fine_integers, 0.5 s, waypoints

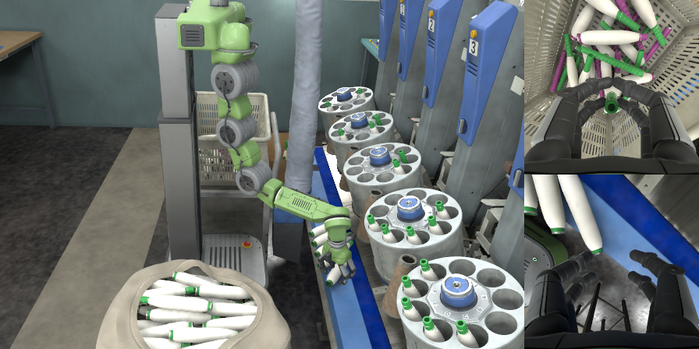R 427 -390 548, 14 11 -98, 62 -79 0, 52, tips 18 -34 146, 18 34 147, -18 34 147, -18 -34 147. L 58 648 731, 0 -1 -100, 89 46 -1, 0, tips 18 8 143, 18 -6 142, -18 -14 146, -18 15 146. Base. Camera 63 -1465 1566, 7 86 -50, 100 -7 3
42668,-39038,54808,-29045,-10073,-2623,5189,1842,-3404,14626,1842,3385,14686,-1842,3385,14686,-1842,-3387,14685,5842,64803,73100,16256,26831,-164,0,1842,770,14263,1842,-572,14175,-1842,-1446,14575,-1842,1512,14578,0,0,0

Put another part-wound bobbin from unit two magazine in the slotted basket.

42664,-39039,54783,-29055,-10079,-2608,5203,1842,-3387,14623,1842,3414,14690,-1842,3414,14690,-1842,-3416,14689,2543,71196,63884,16310,26916,24,666,1842,1363,14427,1842,-1327,14445,-1842,-910,14406,-1842,990,14399,-10,-13,0
